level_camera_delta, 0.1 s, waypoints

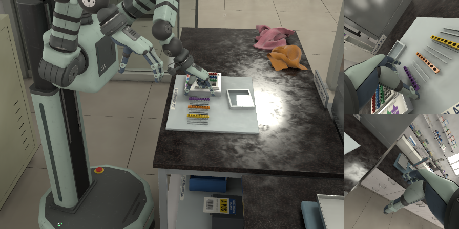R -80 450 900, 0 100 0, 95 0 -31, 81, tips 13 -10 103, 18 89 104, 3 90 105, -11 90 102. L 95 754 1331, 2 100 0, -100 2 10, 61, tips 12 11 103, 13 -89 104, 5 -36 62, -8 -34 55. Base. Camera 797, 0 54 84, 100 1 0

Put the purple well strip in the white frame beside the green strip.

R500500500500500500500 L501513500500500501499t500500500i500501500m500500500r500500500 B500500500
